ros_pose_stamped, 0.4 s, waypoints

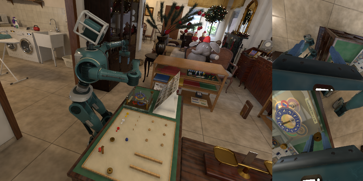R 396 13 143, 0 -1 -100, -87 49 0, 26. L 299 361 240, 0 0 -100, 92 -38 0, 86. Base. Camera 281 -1164 714, 10 88 -47, 99 -7 9
right_pose: {position: {x: 0.3957, y: 0.0128, z: 0.1429}, orientation: {x: 0.503, y: -0.864, z: 0.004, w: 0.003}}
right_gripper: {position: 0.0265}
left_pose: {position: {x: 0.2987, y: 0.3607, z: 0.2400}, orientation: {x: 0.831, y: 0.557, z: -0.002, w: 0.001}}
left_gripper: {position: 0.0860}
base: {forward: 0.0000, left: 0.0000, turn_left: 0.000}

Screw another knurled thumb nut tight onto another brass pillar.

right_pose: {position: {x: 0.4009, y: 0.0233, z: 0.1285}, orientation: {x: 0.520, y: -0.854, z: 0.002, w: -0.002}}
right_gripper: {position: 0.0008}
left_pose: {position: {x: 0.2986, y: 0.3604, z: 0.2402}, orientation: {x: 0.831, y: 0.557, z: -0.002, w: 0.001}}
